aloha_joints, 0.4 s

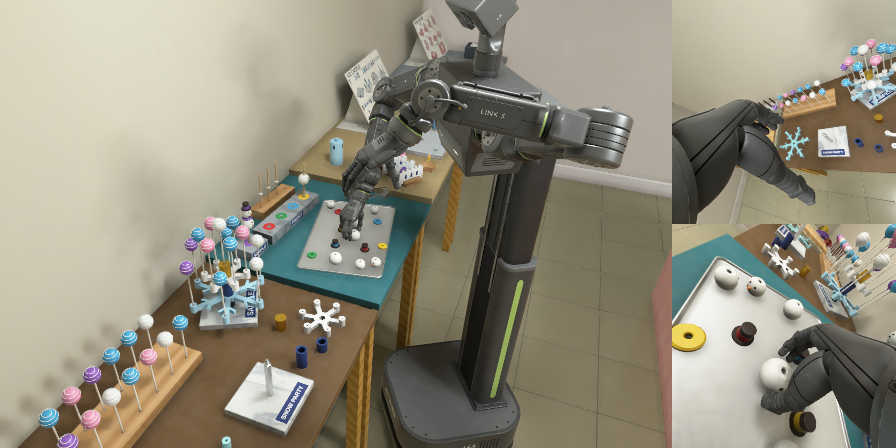R joints 34 63 -95 106 3 -18 52, 332 -213 11, -1 0 -100, 71 70 0, 52, tips 12 7 104, 20 71 105, 5 72 105, -8 34 55, -18 33 50. L joints 18 114 2 118 103 -64 29, 428 376 532, 0 0 -100, -100 0 0, 81, tips 13 10 103, 18 -89 104, 3 -90 105, -11 -90 102, -24 -88 86. Torso joints 892. Base. Camera 656 1268 1058, -15 -82 -56, -99 17 0
[0.318, 1.987, 0.027, 2.052, 1.796, -1.113, 0.505, 1.00, 0.013, 0.010, 0.103, 0.018, -0.089, 0.104, 0.003, -0.090, 0.105, -0.011, -0.090, 0.102, -0.024, -0.088, 0.086, 0.595, 1.093, -1.651, 1.850, 0.052, -0.317, 0.903, 0.64, 0.012, 0.007, 0.104, 0.020, 0.071, 0.105, 0.005, 0.072, 0.105, -0.008, 0.034, 0.055, -0.018, 0.033, 0.050, 0.892, 0.000, 0.000, 0.000]

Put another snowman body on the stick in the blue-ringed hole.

[0.317, 1.987, 0.028, 2.051, 1.796, -1.113, 0.505, 1.00, 0.013, 0.010, 0.103, 0.018, -0.089, 0.104, 0.003, -0.090, 0.105, -0.011, -0.090, 0.102, -0.024, -0.088, 0.086, 0.585, 1.088, -1.644, 1.842, 0.043, -0.315, 0.907, 0.54, 0.012, 0.013, 0.104, 0.020, 0.065, 0.105, 0.005, 0.066, 0.105, -0.008, 0.034, 0.055, -0.017, 0.033, 0.049, 0.892, 0.000, 0.000, 0.000]
